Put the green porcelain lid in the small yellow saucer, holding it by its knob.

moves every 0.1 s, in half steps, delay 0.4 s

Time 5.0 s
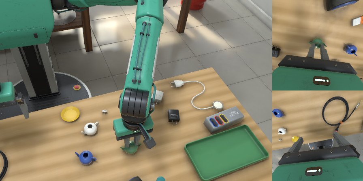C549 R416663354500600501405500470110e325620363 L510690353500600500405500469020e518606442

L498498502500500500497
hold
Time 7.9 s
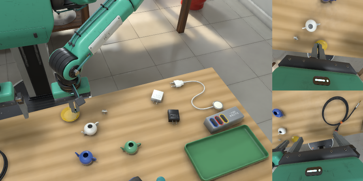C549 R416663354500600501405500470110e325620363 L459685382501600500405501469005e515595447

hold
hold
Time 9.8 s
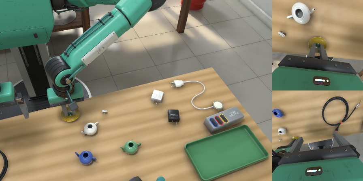C549 R416663354500600501405500470110e325620363 L454697386500600500405500470016e518605442

L498420502500500500540e500474520
L498404500500500500530e500470524
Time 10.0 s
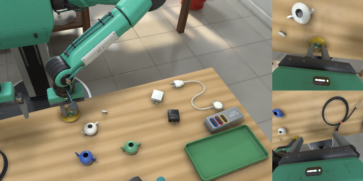C549 R416663354500600501405500470110e325620363 L454697386500600500405500470026e518604442

L500412502e496472520
L500436502e495480514
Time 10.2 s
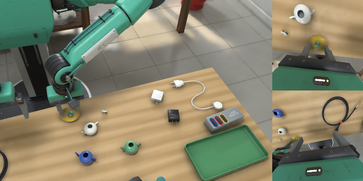C549 R416663354500600501405500470110e325620363 L454693386500600500405500470061e518603444

L498462502e495490506
L498484502e498498498
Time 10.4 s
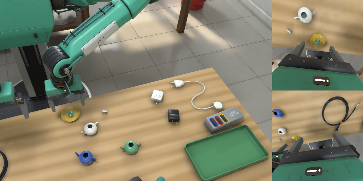C549 R416663354500600501405500470110e325620363 L454685386500600500405500470100e518599447

hold
hold
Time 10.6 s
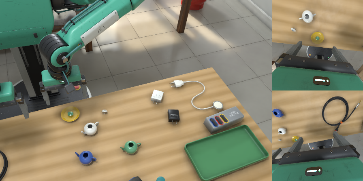C549 R416663354500600501405500470110e325620363 L454674386500600500405500469110e518596450

hold
hold
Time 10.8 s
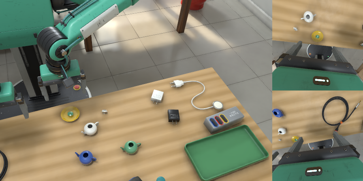C549 R416663354500600501405500470110e325620363 L454670386500600500405500470110e518594451

hold
hold
